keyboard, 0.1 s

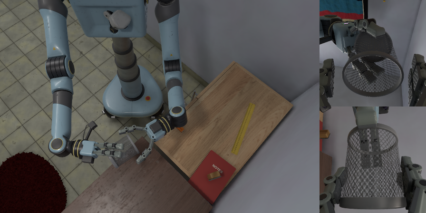R -124 808 153, 99 1 -11, 0 -100 0, 80. L -110 810 175, -83 -8 -55, 55 0 -83, 104. Camera 1139, 1 92 38, 100 -1 0

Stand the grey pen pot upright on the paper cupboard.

R> x24 L> a1 s1
